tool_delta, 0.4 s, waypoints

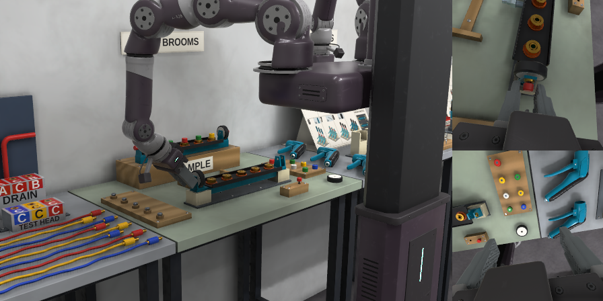R 308 222 1814, 0 100 0, 73 0 68, 94. L -103 423 1440, 52 74 43, 68 -5 -73, 23. Base. Camera 1298, 0 23 97, 100 0 0

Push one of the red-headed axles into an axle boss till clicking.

R500500500 L492501494500501500499 B500500500
